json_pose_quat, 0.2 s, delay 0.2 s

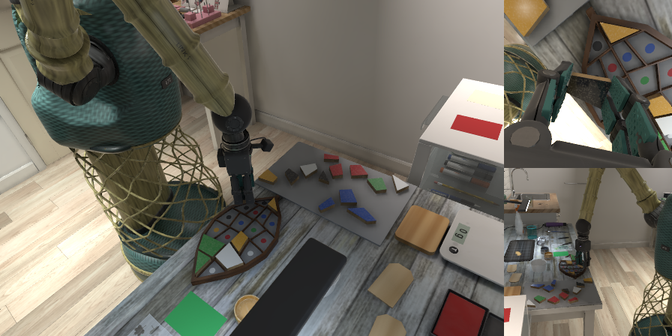R 571 -274 68, 0 0 -100, 35 -94 0, 49. Camera 868 -811 668, -34 68 -65, 93 36 -10
{"arm": {"position": [0.571, -0.274, 0.068], "rotation": [0.002, -0.984, -0.178, -0.001], "gripper": 0.049}}

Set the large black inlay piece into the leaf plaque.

{"arm": {"position": [0.549, -0.319, 0.062], "rotation": [0.001, -0.996, 0.086, -0.002], "gripper": 0.043}}
